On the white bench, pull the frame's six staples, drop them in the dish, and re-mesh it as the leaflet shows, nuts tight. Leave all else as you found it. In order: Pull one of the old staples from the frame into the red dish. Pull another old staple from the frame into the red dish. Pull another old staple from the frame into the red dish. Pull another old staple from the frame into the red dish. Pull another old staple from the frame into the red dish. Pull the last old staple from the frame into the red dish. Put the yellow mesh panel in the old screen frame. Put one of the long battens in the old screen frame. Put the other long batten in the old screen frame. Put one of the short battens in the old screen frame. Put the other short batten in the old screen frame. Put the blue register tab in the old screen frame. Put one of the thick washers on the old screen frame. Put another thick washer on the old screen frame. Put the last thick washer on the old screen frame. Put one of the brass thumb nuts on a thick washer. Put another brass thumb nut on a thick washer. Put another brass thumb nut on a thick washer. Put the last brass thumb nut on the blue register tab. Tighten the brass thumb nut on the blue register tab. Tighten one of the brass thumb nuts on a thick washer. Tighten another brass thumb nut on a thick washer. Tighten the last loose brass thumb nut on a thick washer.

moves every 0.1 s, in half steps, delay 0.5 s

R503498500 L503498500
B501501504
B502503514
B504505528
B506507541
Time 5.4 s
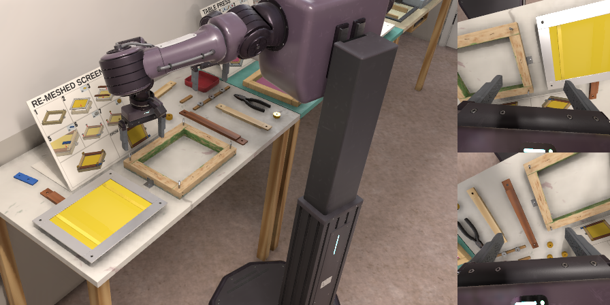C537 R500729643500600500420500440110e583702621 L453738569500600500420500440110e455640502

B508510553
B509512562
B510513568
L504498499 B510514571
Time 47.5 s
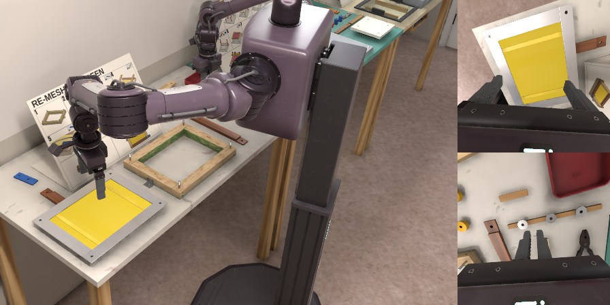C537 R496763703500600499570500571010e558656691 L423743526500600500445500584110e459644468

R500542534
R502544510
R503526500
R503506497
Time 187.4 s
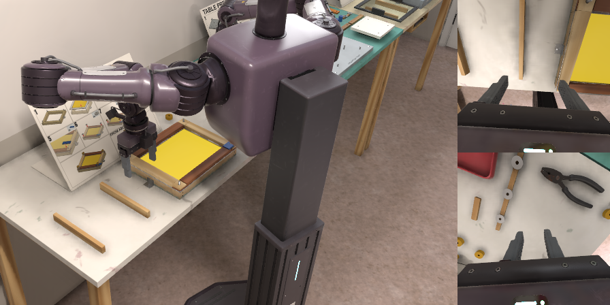C537 R511756687500600499598499480036e570660657 L448747549505600497560499580090e416652486

R461516509501528501500 L457492455500500506500e531492471
R479508507501516501500 L477494478e513492487
hold
R506500500 L504496501500500500500
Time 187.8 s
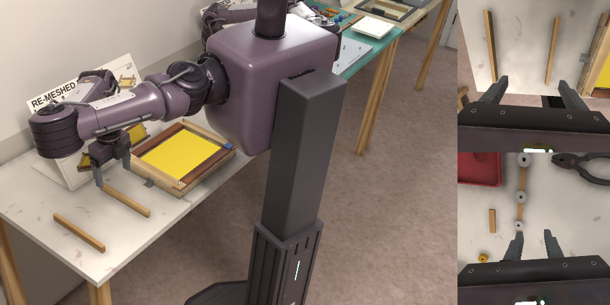C537 R499761690500600500589500455036e555665654 L431744533502600500560499580090e432659460

R504498499500500500500
R503498497
R503498497 L501500499
hold
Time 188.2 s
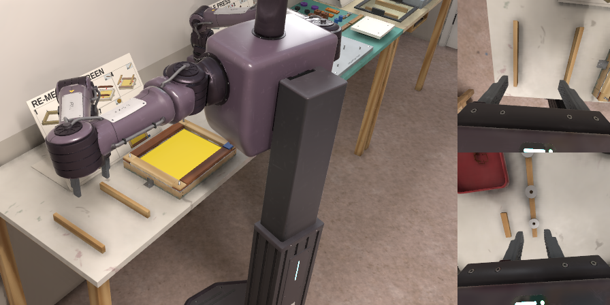C537 R491764692500600500580500441036e547668651 L423743525500600500560500580090e437658455

hold
L504498501
R507498499 L506498503
L506498503
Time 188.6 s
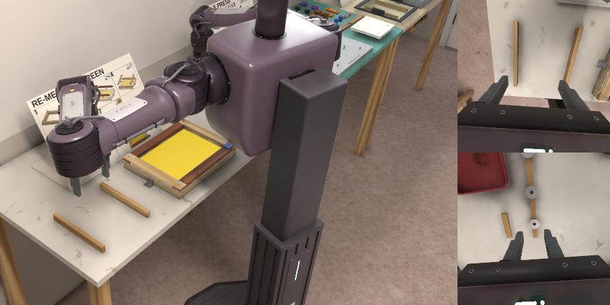C537 R491764692500600500580500441036e547668651 L423743525500600500560500580090e437658455

hold
R503498497
hold
R503504497
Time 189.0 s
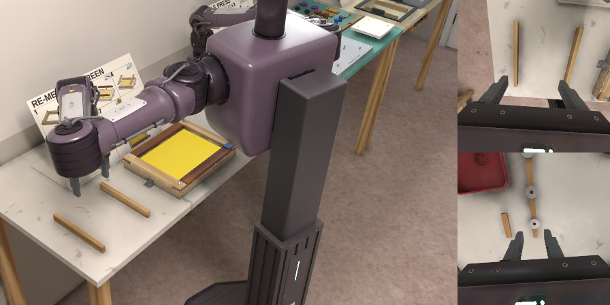C537 R491764692500600500580500441036e548668651 L423743526500600500560500580090e437658455

R503522497
R503540497
R503548497
R501548496
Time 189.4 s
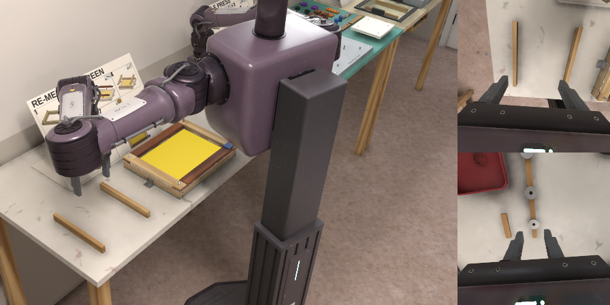C537 R492764692500600500580500441036e548668651 L423743526500600500560500580090e437658456

R503542497
R504532499503500500500
R504516499
hold
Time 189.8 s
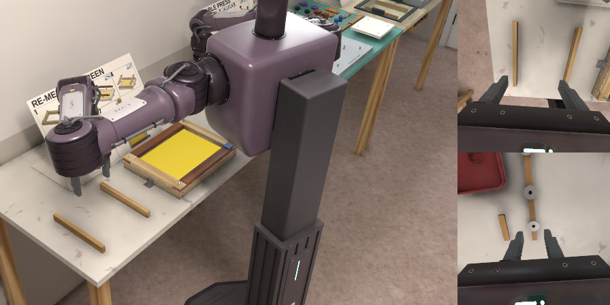C537 R492771692500600499580500441036e545672649 L423743526500600500560500580090e437658456

hold
R503498497499500501464
R503500497
hold
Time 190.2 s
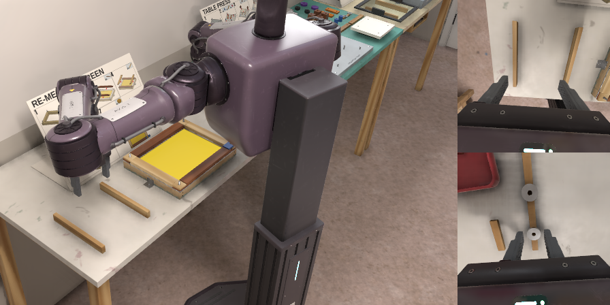C537 R492779691501600500580500441036e541677646 L423743526500600500560500580090e437658456

hold
hold
hold
hold
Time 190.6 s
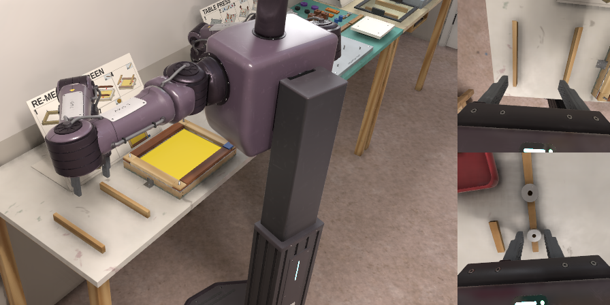C537 R491780691500600500580500441036e540677646 L423743526500600500560500580090e437658456

hold
R506466497
R506434494
R503418475
R501422448e546452528
R496450421
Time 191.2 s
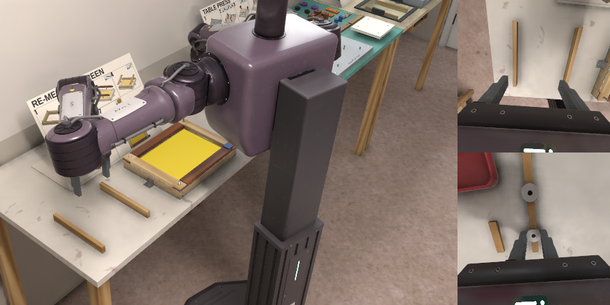C537 R491780691500600500580500441024e540677646 L423743526500600500560500580090e437658456

R492482400
R490498390
R489500391
R492500391
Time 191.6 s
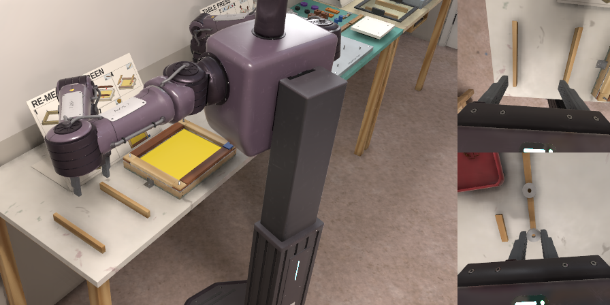C537 R491766688500600500580501441024e552667653 L423743526500600500560500580090e437658455

R492500391e487506496
R492498391500500500500e474492495
R492498391e466492492
R492500394e460494489
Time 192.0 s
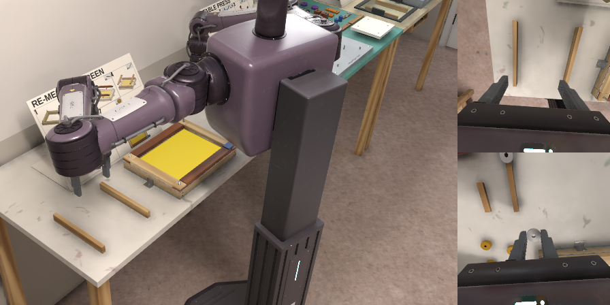C537 R489762666500600500580500441024e557667654 L423743526500600500560500580090e437658456

R492500394e453494485
R492498394e449498481
R493498393e440490475
R493500393e437496470
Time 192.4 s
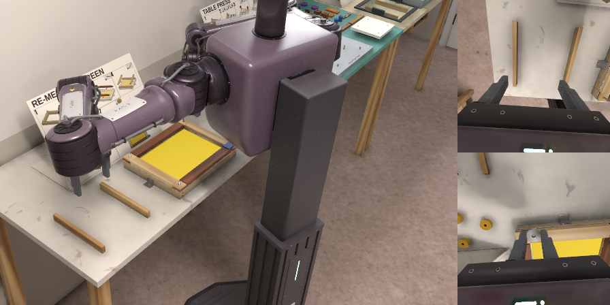C537 R486762642500600501580501441024e553667653 L423743526500600500560500580090e437658456

R490498393e437506464
R492498391e434498458
R493500393e432498450
R490500393e430496443
